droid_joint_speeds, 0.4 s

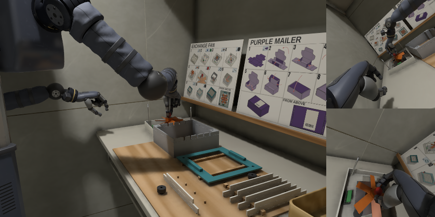R joints 28 36 -35 87 44 -55 4, 590 -227 896, 0 6 -100, 93 37 2, 20, tips 15 29 125, 24 65 126, 7 63 125, -10 40 65, -22 39 58. L joints -25 9 -33 124 -17 -29 10, 370 -5 929, 47 -24 -85, -76 39 -53, 12, tips 15 -28 124, 15 -66 125, 6 -44 74, -10 -40 66, -21 -40 59. Torso joints 821. Base. Camera -427 -875 1189, 81 54 -22, 55 -83 -3

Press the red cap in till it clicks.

[0.01, 0.01, 0.00, 0.01, 0.00, -0.02, 0.01, 0.96, 0.002, 0.013, -0.003, 0.000, -0.003, -0.002, 0.000, -0.005, 0.000, 0.000, 0.000, 0.000, 0.000, 0.000, 0.000, 0.00, 0.00, 0.00, 0.00, 0.00, 0.00, 0.00, 0.88, 0.000, 0.000, 0.000, 0.000, 0.000, 0.000, 0.000, 0.000, 0.000, 0.000, 0.000, 0.000, 0.000, 0.000, 0.000, 0.000, 0.000, 0.000, 0.000]
